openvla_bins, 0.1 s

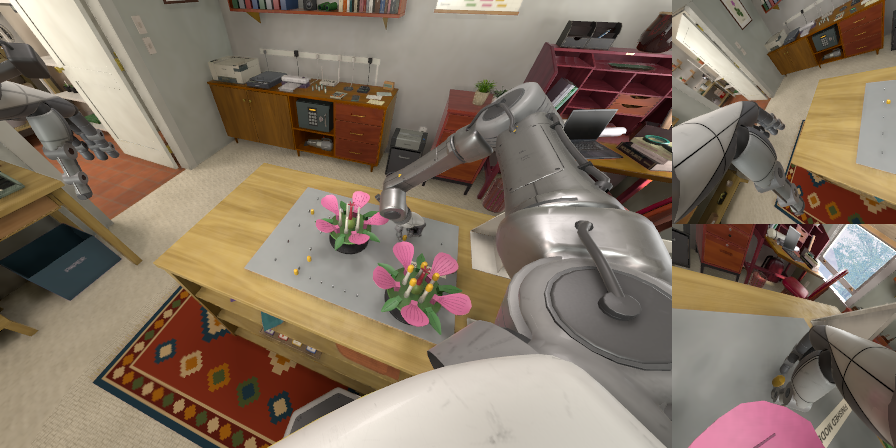R 266 44 858, -1 68 73, 94 -24 23, 14, tips 15 30 134, 17 72 136, 7 47 80, -11 44 71. L -398 -92 374, 0 68 73, 42 66 -62, 104, tips 9 10 133, 25 -112 135, 6 -113 135, -11 -113 131. Base. Head -25 47. Camera 694, 0 -68 -73

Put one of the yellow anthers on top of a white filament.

128 128 128 128 128 128 21 128 129 128 128 126 128 128 128 128 128 128 128 128 128 128 128 128 128 255 128 128 128 128 128 128 128 128 128 128 128 128 128 128 128 128 128
